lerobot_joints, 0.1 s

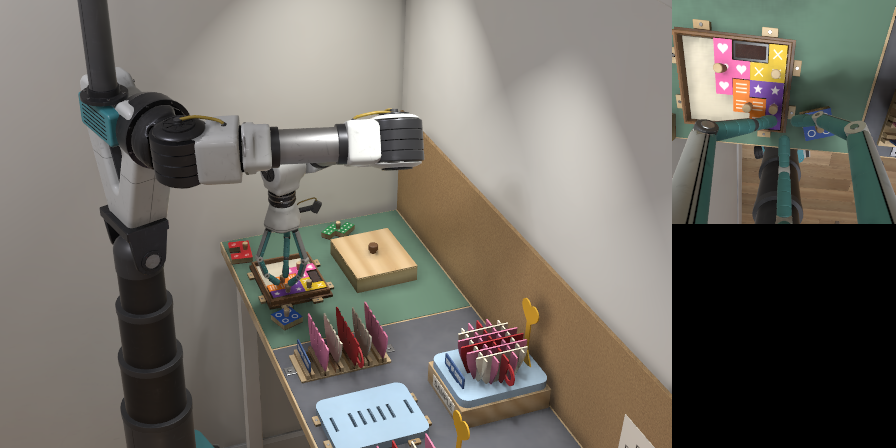R joints 93 33 -123 123 -107 62 44, 311 -81 75, 0 1 -100, -66 -75 -1, 21, tips 0 -17 199, 15 8 199, -15 9 199. Torso joints 472. Base. Camera -688 -1647 1375, 50 69 -53, 81 -59 0
{"j1.pos": 92.8, "j2.pos": 33.2, "j3.pos": -122.8, "j4.pos": 122.8, "j5.pos": -106.7, "j6.pos": 62.4, "j7.pos": 44.1, "grip.pos": 12, "thumb_x.pos": 0.0, "thumb_y.pos": -16.8, "thumb_z.pos": 198.5, "index_x.pos": 14.5, "index_y.pos": 8.4, "index_z.pos": 199.0, "middle_x.pos": -14.8, "middle_y.pos": 8.9, "middle_z.pos": 198.9, "t1.pos": 472.1, "forward.pos": 0.0, "left.pos": 0.0, "turn_left.pos": 0.0}

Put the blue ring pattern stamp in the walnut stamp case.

{"j1.pos": 93.8, "j2.pos": 40.2, "j3.pos": -126.7, "j4.pos": 128.3, "j5.pos": -110.6, "j6.pos": 61.9, "j7.pos": 40.5, "grip.pos": 13, "thumb_x.pos": 0.0, "thumb_y.pos": -17.8, "thumb_z.pos": 199.0, "index_x.pos": 15.4, "index_y.pos": 8.8, "index_z.pos": 199.9, "middle_x.pos": -15.5, "middle_y.pos": 9.4, "middle_z.pos": 198.9, "t1.pos": 471.9, "forward.pos": 0.0, "left.pos": 0.1, "turn_left.pos": 0.0}
